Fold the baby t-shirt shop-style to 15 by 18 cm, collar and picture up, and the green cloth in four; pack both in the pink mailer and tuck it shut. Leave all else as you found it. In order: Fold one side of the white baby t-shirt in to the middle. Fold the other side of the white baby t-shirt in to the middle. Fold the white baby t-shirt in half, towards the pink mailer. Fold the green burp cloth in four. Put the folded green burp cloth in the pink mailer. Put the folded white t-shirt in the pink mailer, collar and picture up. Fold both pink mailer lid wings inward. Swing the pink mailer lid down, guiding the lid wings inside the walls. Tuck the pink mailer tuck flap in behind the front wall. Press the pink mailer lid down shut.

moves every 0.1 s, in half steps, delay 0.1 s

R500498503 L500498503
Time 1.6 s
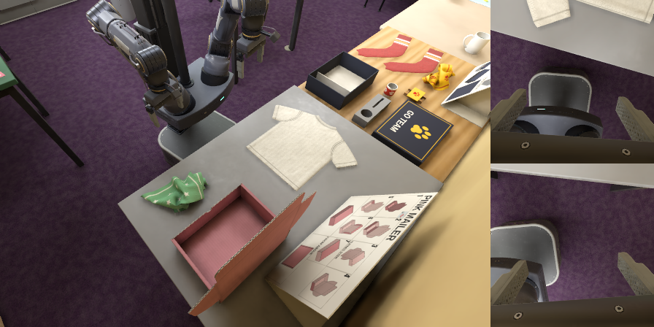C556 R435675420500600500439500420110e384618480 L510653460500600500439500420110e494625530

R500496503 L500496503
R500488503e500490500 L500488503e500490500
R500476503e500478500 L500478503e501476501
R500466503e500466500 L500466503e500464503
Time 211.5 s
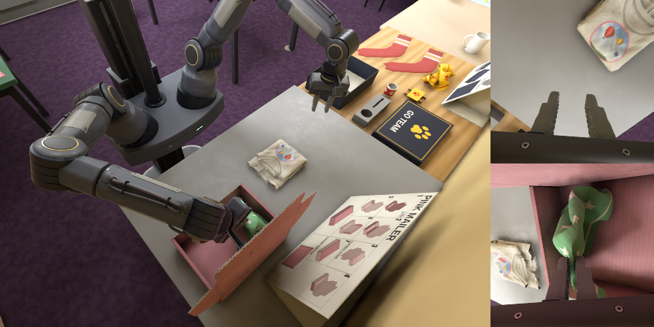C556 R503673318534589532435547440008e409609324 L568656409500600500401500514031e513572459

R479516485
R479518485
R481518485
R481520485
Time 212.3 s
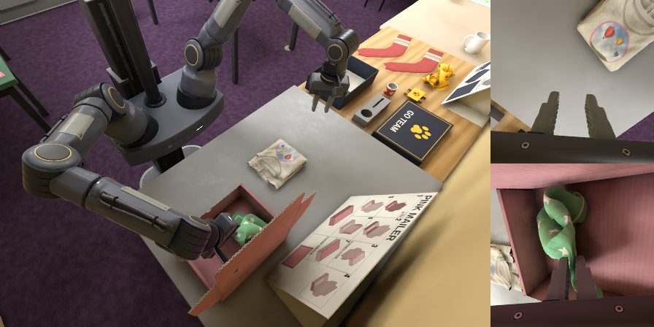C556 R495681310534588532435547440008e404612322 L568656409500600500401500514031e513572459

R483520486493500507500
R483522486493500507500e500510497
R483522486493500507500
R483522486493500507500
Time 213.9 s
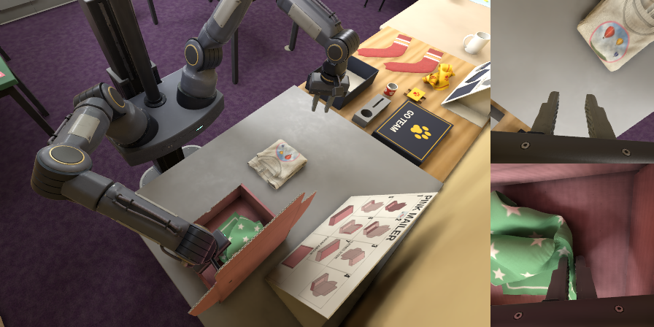C556 R484699300514598513428519434008e409613322 L568656409500600500401500514031e513572459

hold
hold
hold
L496498496496508501500
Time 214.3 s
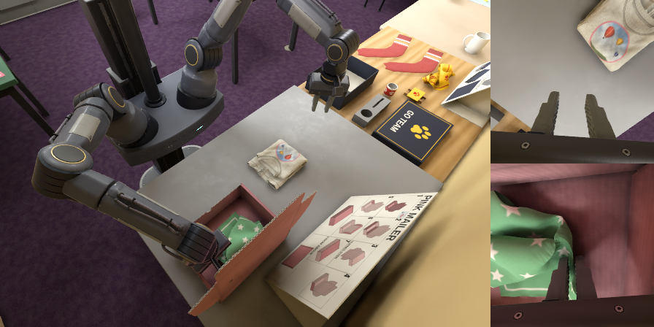C556 R484700300513598512428518433008e409613323 L568656409500600500401500514031e513572459

L490498487494516503500
L484498476493518504500
L478498465493518504500
L472496454490520504500
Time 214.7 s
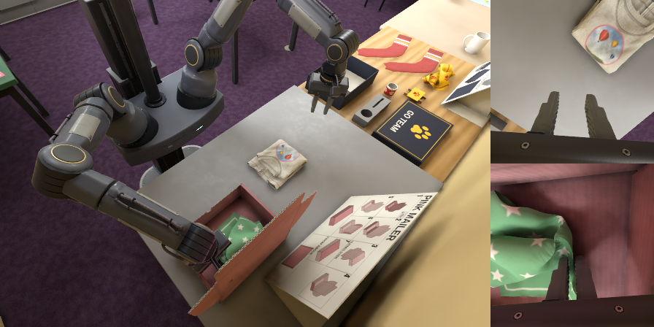C556 R484700300513598512428518433008e409613323 L566656406498600497402499522031e513573459

L467494442490520504500
L462494435492518503500
L458496428493520504500
R499498501 L455496426492520506500
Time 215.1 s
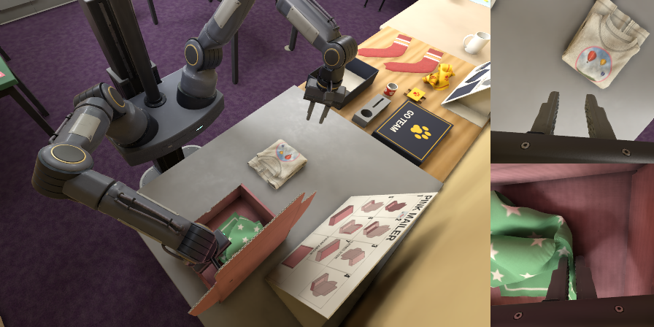C556 R484700300513598512428518433008e409613323 L561655395494600492406498535031e514574457

L455496423490520504500
L455496423492518503500
L454494421492520503500
L455494423492520506500
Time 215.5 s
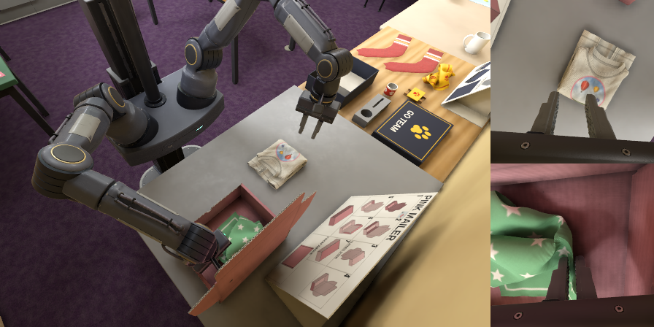C556 R484700300513598512428518433008e409613323 L552655379490599487412497548031e516576450

L458496428490518504503
L461496431490518504500
L465496438492518503500
L470496448493520504500
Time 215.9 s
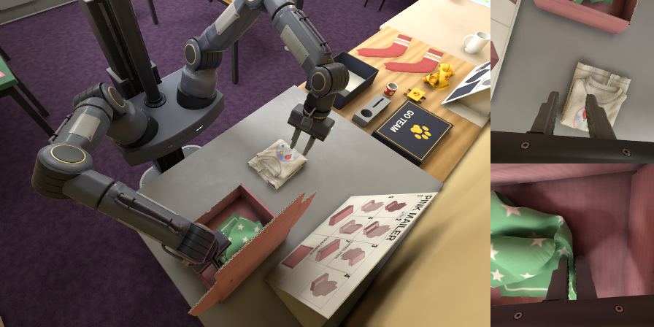C556 R484700300513598512428518433008e409613323 L543654364485597483420498560034e517580442

L475498459493520504500
L481496471490520504500
L488498483490518504500
L494498494
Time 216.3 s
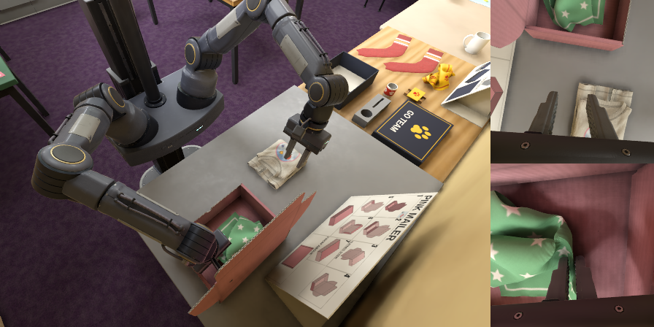C556 R484700300513598512428518433008e409613323 L538654354479596481429499571034e518583436

hold
L499498501
hold
hold
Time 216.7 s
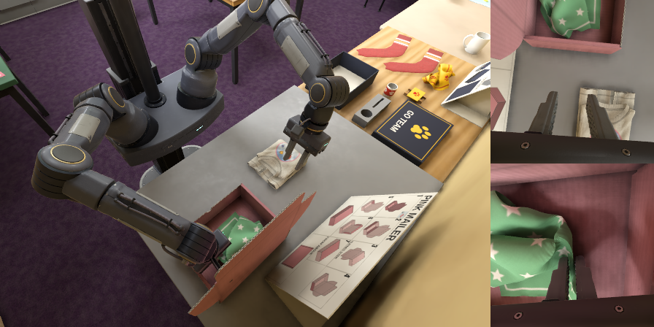C556 R484700300513598512428518433008e409613323 L538654353477595479432500574034e519584436

R501492504 L502500507
R503484506501500499500 L506498511500500500503
R506472508503500497500 L513498521
R507464510504500496500 L519498527499500501500
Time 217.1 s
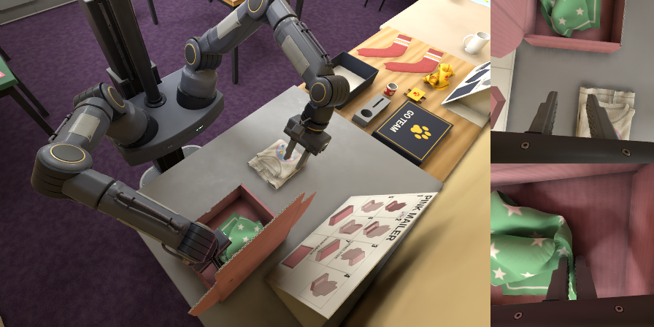C556 R484698300513598512428518433008e409612323 L538654354477595479432500574034e519584436

R510454513504500496500 L525496535
R512450514504500496500 L530496543
R514448514 L533496549
R514450514503500497500e500488506 L537496553500500500503
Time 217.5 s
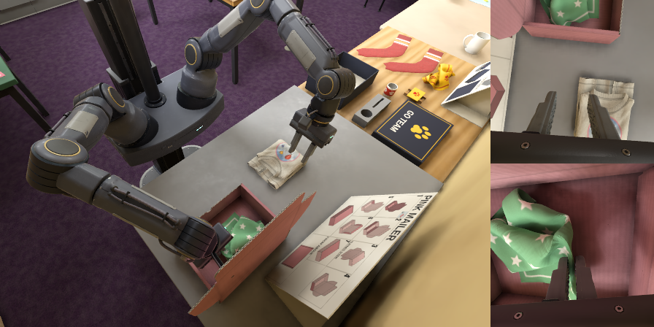C556 R486690302516597515428522434008e408609324 L543653360477595479432500574037e520583441

R517448517e503488506 L542496557
R516448518501500499500 L543496562499500501500
R519446521 L545496563
R522442521501500499500 L546496564500500500503
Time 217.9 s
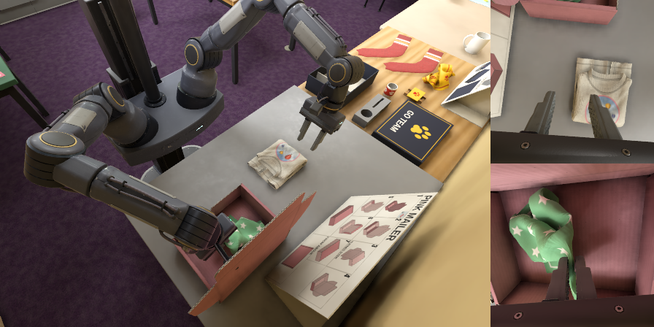C556 R490680305518597517429524434008e408605326 L552653372476595478432500574040e522581448

R523440522 L546494564500500500500
R524440527 L546496564
R524440527 L546496564
R527444527501500499500 L545496563
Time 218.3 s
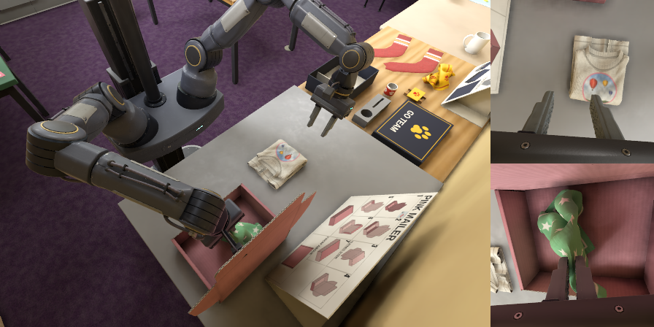C556 R494668310518597517429525434008e411601329 L561652384476594478432500574043e524581455

R527448527 L542496557
R527452529 L537496553499500501504
R530454529 L535496550
R530458529e527500512 L530496546500500500505
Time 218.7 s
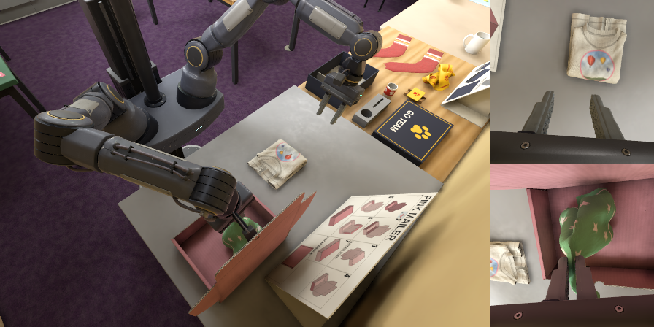C556 R500657315519597518429526435008e416597332 L570652397475594477432500574043e526582460

R533460532 L526496536
R534460533 L520498531500500500500
R537462536 L513498521
R534470536 L507498515
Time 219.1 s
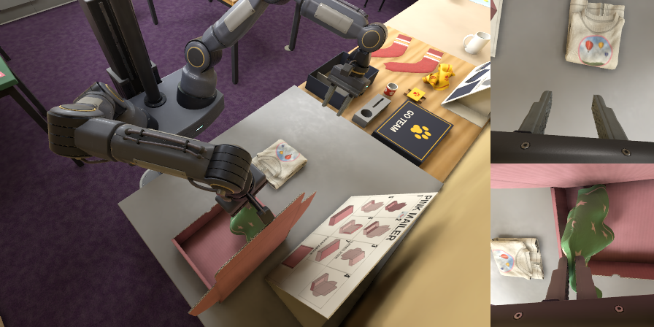C556 R507649322519597518429526435008e422596336 L576651404475594477432500574048e527584463

R534476536
R533484532
R534492533 L497498500
R534500533
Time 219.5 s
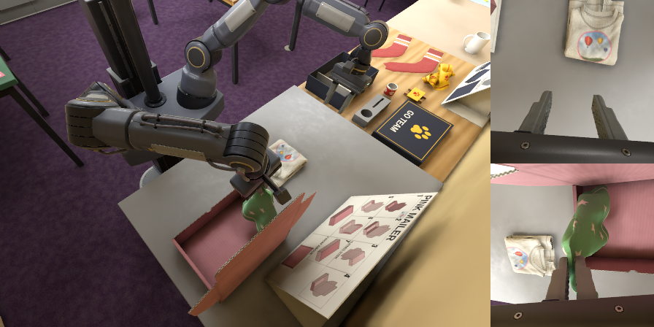C556 R514644328519597518429526435008e429596340 L577651406475594477432500574048e528584464

R536502535499500499500
R534502533
R532504534
R529506531
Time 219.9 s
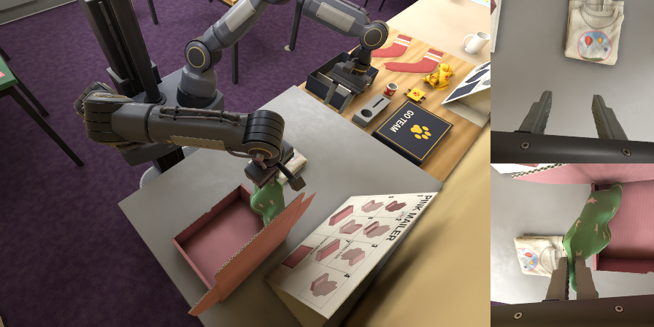C556 R522644335519597517429525435008e436597344 L577651406475594477432500574048e528584464

R524508527
R519508518
R510514513 L497498500
R506524508
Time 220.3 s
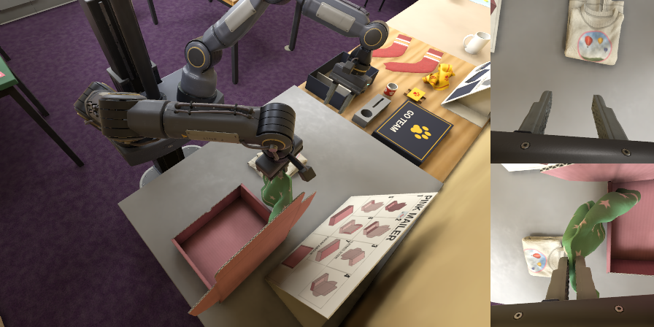C556 R529646341519597517429526434008e441598347 L577651406475594477432500574048e528584464

R503536506e503518489
R501542504
R501546504
R501544504
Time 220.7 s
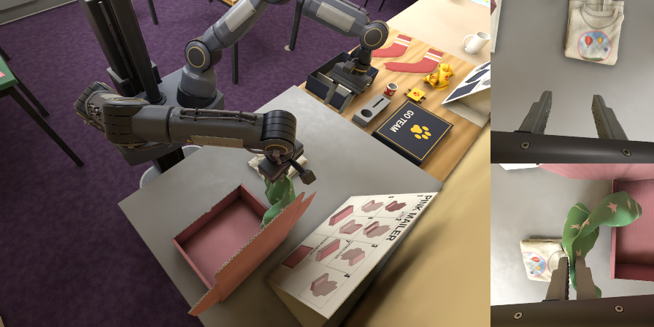C556 R530653342519597517429526435008e441601345 L578651406475594477432500574048e528584464

R500534503
R499522501
R497510500
R497504500
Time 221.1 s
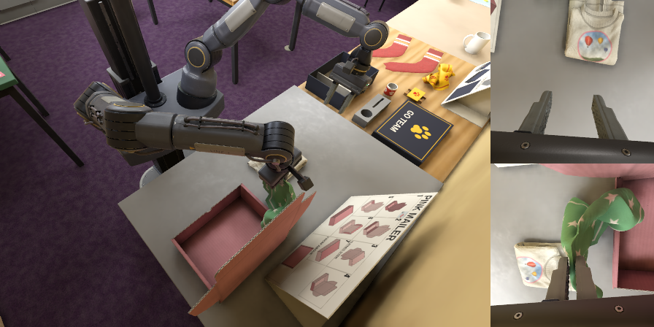C556 R531660343519597517429526434008e442603344 L578651406475594477432500574048e528584464

hold
hold
hold
hold
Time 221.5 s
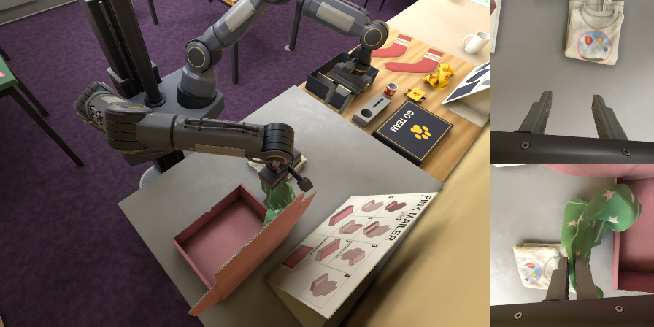C556 R531661343519597517429526435008e442603344 L577651406475594477432500574048e528584464

L496498499
R494498500
hold
hold
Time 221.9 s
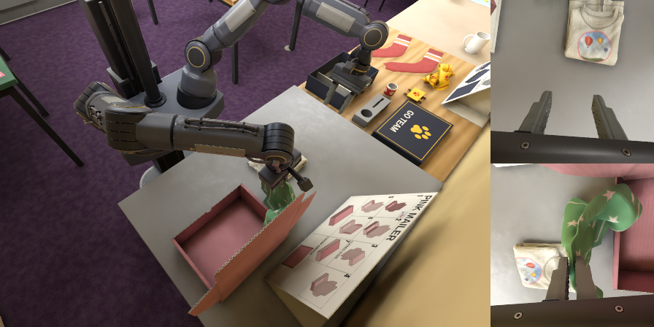C556 R531661343519597517429526434008e441603343 L577651406475594477432500574048e528584463

hold
hold
hold
hold
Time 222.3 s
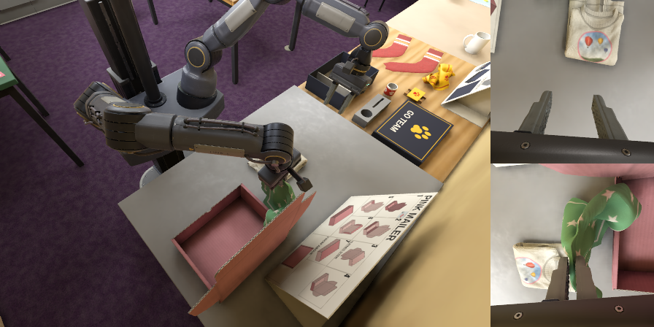C556 R530661343519597517429526435008e441603343 L577651406475594477432500574048e528584463

R496490501499500501500
R494480503497500503500
R492464503496500504500
R489454503494500506500
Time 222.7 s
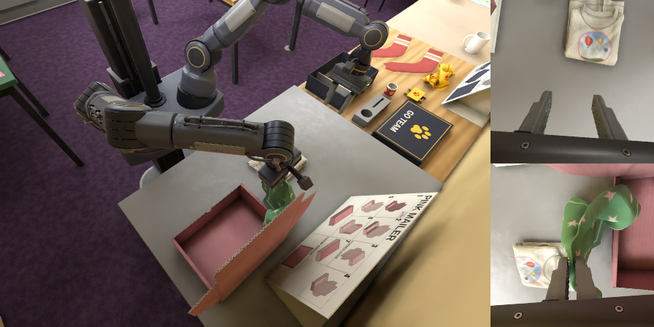C556 R530659343518597516429524434008e442602344 L577651406475594477432500574048e528584463

R486442506494500506500
R485438507496500504500
R482434507496500504500
R482434507496500504500
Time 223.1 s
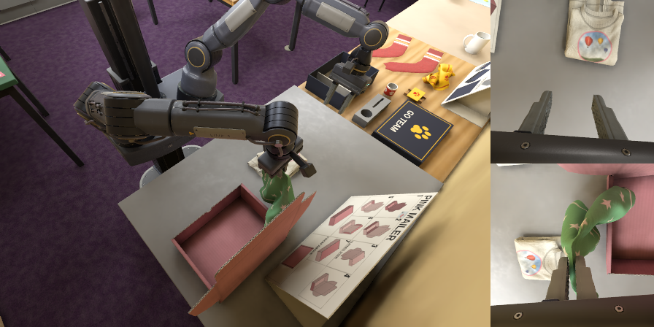C556 R529651344515598513428520434008e442598348 L577651406475594477432500574048e528584463

R480442509494500506500
R477450509494500506500
R472456506496500504500
R463464503497500506500e483486500
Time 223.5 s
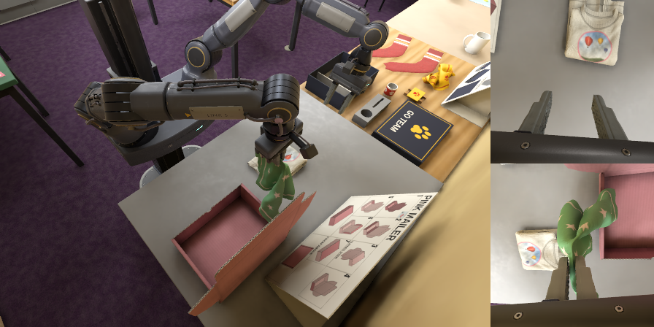C556 R525637346511599509427514433008e442593353 L577651406475594477432500574048e528584463

R452464501496500504500e470480493
R443466498496500504500
R432466495496500504500
R428468494497500506500
